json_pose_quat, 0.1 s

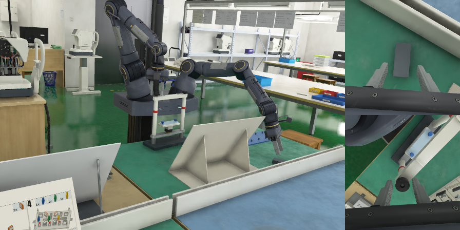R 279 -170 1048, -1 1 -100, 60 80 0, 40. L 720 308 822, 36 19 -91, 47 -88 0, 59. Base. Camera 1701 -1028 1389, -80 54 -26, 54 84 7
{"right": {"position": [0.279, -0.170, 1.048], "rotation": [0.009, -0.314, -0.949, -0.005], "gripper": 0.040}, "left": {"position": [0.720, 0.308, 0.822], "rotation": [0.049, -0.950, -0.236, -0.200], "gripper": 0.059}, "base": [0.000, 0.000, 0.000]}

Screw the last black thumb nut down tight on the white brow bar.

{"right": {"position": [0.280, -0.169, 1.048], "rotation": [-0.002, -0.314, -0.949, 0.000]}, "left": {"position": [0.720, 0.308, 0.821]}}
